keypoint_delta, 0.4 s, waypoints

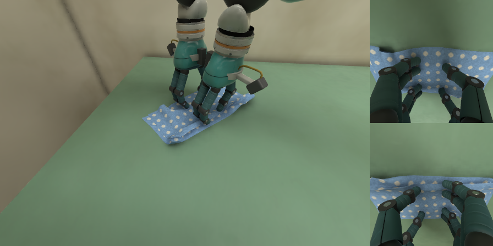R 71 224 260, -5 100 6, -77 0 -64, 42, tips 0 -30 145, 12 29 146, -12 29 147. L 21 224 320, 6 100 -7, 78 0 63, 42, tips 0 30 146, 12 -29 146, -12 -30 147. Base. Head 7 46. Camera 243, 0 72 70, 100 0 0

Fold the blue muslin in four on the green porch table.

R500502500491501493509501508t500507500i500494500m500493500 L500502501488501490511501509t500492499i500507500m500509499 B500500500
